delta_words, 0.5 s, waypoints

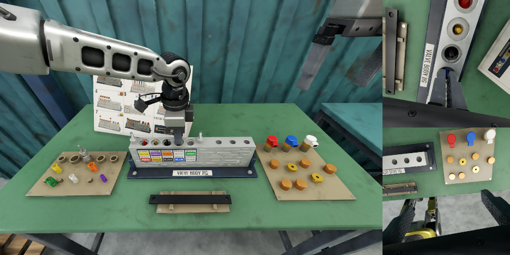R 263 108 264, 0 100 0, 99 0 14, 110. L -39 317 324, 0 100 1, -1 -1 100, 5. Base. Head -8 40. Camera 441, 0 64 77, 100 0 0

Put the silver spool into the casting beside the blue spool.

R right 0 L up 1 open 12
